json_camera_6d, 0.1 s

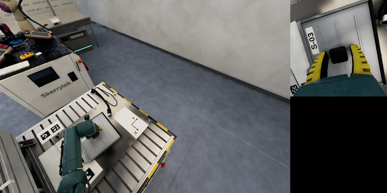R -339 246 747, -24 39 89, 73 -53 43, 65. Base. Camera 934, 0 -63 -78
{"arm": {"position": [-0.339, 0.246, 0.747], "rotation": [-0.643, -0.749, 0.161, 0.728, -0.533, 0.431], "gripper": 0.065}, "base": [0.000, 0.000, 0.000]}

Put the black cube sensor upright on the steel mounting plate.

{"arm": {"position": [-0.333, 0.234, 0.722], "rotation": [-0.643, -0.748, 0.161, 0.728, -0.534, 0.430], "gripper": 0.064}, "base": [0.000, 0.000, 0.000]}
